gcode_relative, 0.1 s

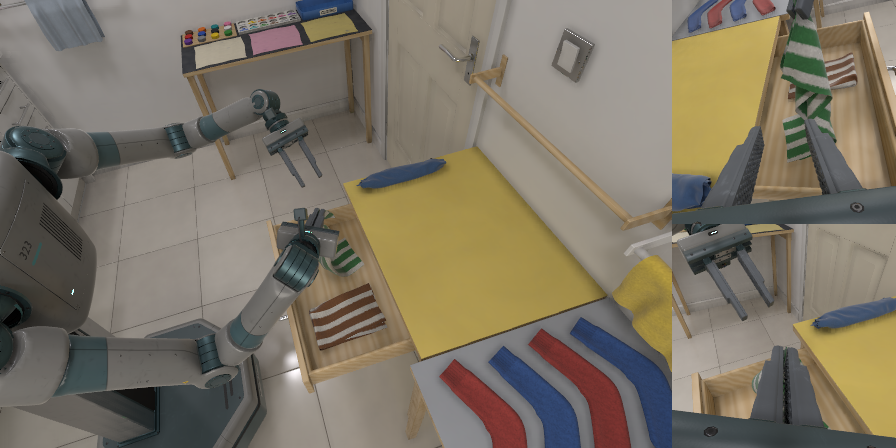R 657 36 935, 34 83 -44, 88 -45 -15, 3. L 675 218 892, 24 -77 -59, -97 -18 -16, 47. Base. Camera 582 -583 1641, 12 63 -77, 95 -29 -9

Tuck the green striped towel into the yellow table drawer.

T1 G91 G1 X-1.0 Y0.4 Z11.4 A1.6 B-1.6 C1.6 S0.9
T2 G91 G1 X-3.1 Y1.9 Z6.9 A-1.4 B0.4 C0.2 S49.8
